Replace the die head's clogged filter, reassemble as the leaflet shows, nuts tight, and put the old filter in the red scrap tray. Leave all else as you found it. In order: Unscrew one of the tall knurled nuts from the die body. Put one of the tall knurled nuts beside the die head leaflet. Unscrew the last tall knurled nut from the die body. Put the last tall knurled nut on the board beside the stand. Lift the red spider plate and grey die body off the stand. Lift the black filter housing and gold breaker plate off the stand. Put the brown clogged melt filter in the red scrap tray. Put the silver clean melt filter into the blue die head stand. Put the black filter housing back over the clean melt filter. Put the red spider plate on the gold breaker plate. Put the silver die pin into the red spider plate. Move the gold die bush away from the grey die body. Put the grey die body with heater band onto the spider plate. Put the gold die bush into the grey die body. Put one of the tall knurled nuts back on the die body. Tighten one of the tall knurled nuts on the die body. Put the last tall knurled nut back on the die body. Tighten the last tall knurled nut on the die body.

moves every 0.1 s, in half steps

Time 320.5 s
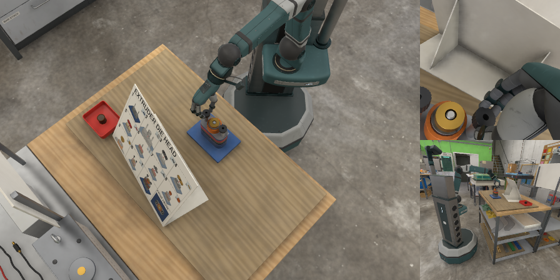C567 R500792399510597480410500456021t511528624i523564626m505564625e584742486

Rt503509498i499494498m500497499
R499502502t498499500i500501500m500501500
Rt499497500i500503500m500503500
R499500502t500496500i500505500m500505500
R499498502t503484500i500517499m500517500
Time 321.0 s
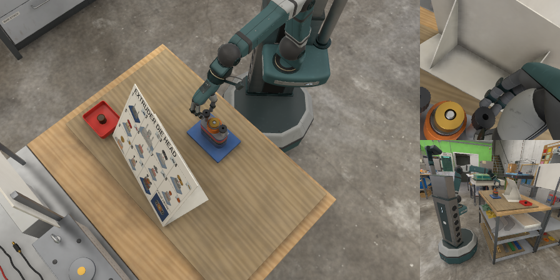C567 R500792400510597479410500456028t510525624i523568626m505569625e584742486

R499494502t504473500i499529499m500524501
R500478500t504468500i498534499m500532501
R504458501502498501500t503474499i498525499m500526500
R523442510505490504500
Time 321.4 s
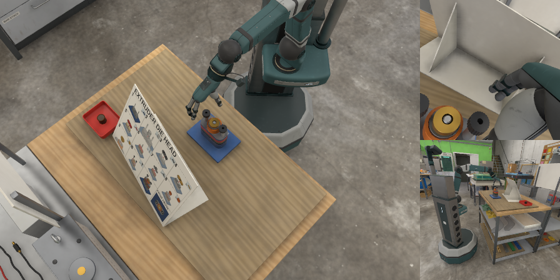C567 R501786400510598480411500455096t514490624i521605625m504603626e584742487

R547436519509482508500
R564442526513474509500
R573456531515468510500
R575468533516466512500
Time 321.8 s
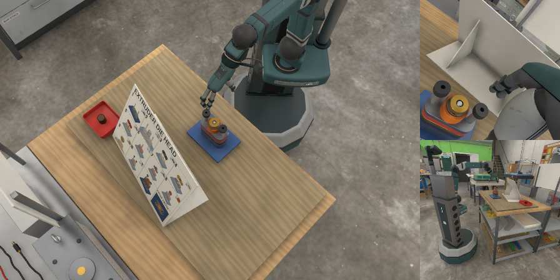C567 R514775407505599491421498438096t515488623i521604625m504606626e592741493

R572472536515468510500
R557478528512474508500
R541486520509482505500
R523494510506490502500
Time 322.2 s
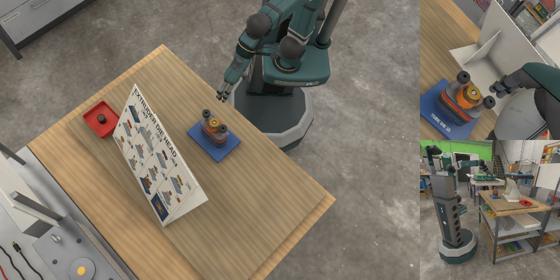C567 R525771413500600499433499426096t515488623i521604625m504606626e599741500

R509498502503496500500
hold
hold
R501500498
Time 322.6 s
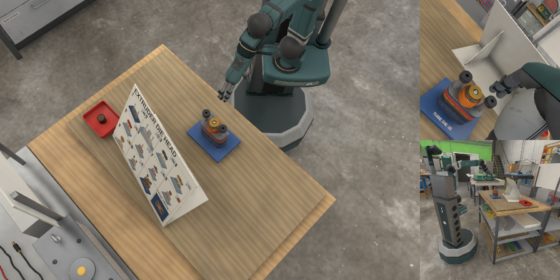C567 R525771413500600500433500426096t515488623i521604625m504606626e599741501

hold
hold
hold
hold
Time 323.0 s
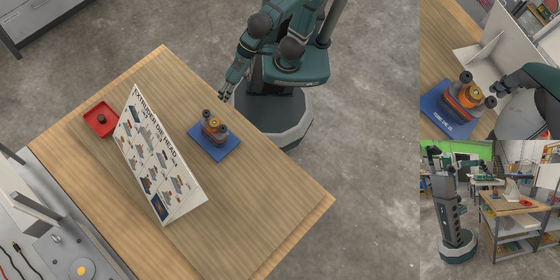C567 R525771413500600500433500426096t515488623i521604625m504606626e599741501

hold
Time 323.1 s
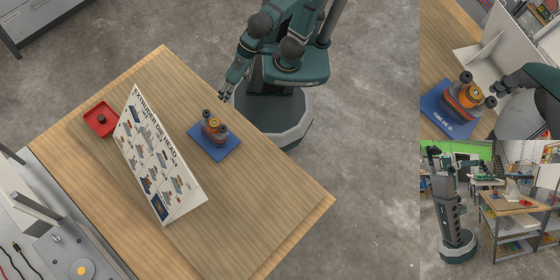C567 R525771413500600500433500426096t515488623i521604625m504606626e599741501

hold
hold
hold
hold
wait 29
done
